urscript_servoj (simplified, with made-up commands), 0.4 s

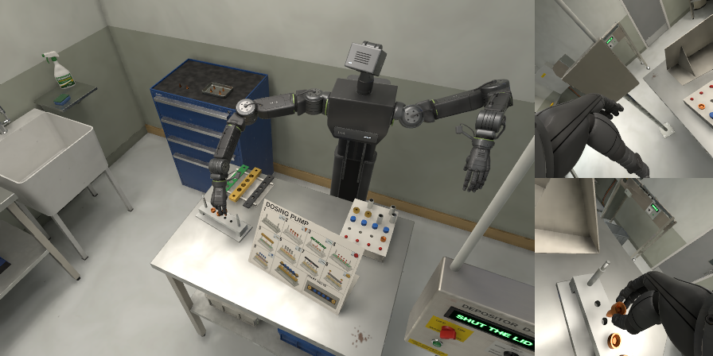R joints 87 69 -107 71 111 -36 -23, 572 -474 1008, -1 1 -100, 97 26 -1, 15, tips 13 26 104, 20 53 105, 5 53 105, -8 35 47, -18 35 43. L joints 37 117 -17 118 108 -64 20, 392 412 1303, 0 0 -100, -100 0 0, 81, tips 13 10 103, 18 -89 104, 3 -90 105, -11 -90 102, -24 -88 86. Torso joints 838. Base. Camera 1384 92 2197, -64 -27 -72, -34 94 -5
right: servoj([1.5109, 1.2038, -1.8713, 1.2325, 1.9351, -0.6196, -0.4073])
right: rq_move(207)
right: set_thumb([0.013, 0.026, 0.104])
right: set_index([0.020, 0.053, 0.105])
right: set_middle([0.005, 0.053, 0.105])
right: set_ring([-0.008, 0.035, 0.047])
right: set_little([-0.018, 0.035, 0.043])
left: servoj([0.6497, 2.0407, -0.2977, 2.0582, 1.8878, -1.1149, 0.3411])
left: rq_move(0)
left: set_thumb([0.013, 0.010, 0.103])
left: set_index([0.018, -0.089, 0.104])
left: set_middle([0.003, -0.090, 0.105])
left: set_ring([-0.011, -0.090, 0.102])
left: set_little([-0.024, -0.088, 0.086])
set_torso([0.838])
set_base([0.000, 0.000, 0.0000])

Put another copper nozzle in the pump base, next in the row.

right: servoj([1.4604, 1.1849, -1.8509, 1.1777, 1.9810, -0.6010, -0.4730])
right: rq_move(254)
right: set_thumb([0.014, 0.038, 0.101])
right: set_index([0.019, 0.047, 0.103])
right: set_middle([0.005, 0.046, 0.103])
